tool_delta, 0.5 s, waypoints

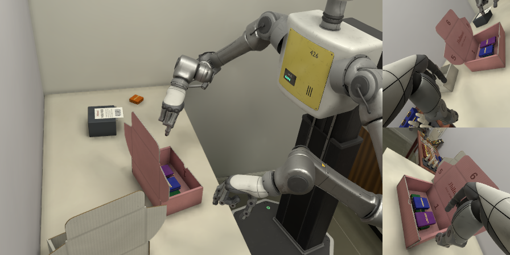R -18 867 1194, -18 96 -20, -24 -24 -94, 34, tips 13 16 134, 16 85 136, 7 47 80, -11 43 71. L 162 839 797, -27 96 -4, 91 25 -34, 46, tips 11 -6 134, 16 -90 136, 7 -47 80, -11 -43 71. Base. Camera 1037, 4 58 81, 100 -7 0

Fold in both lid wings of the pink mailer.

R443501495483497460498t500501500i499499500m500500500r500500501 L519445512517496537490t501492500i500505500m500500501r500500501 B500500500
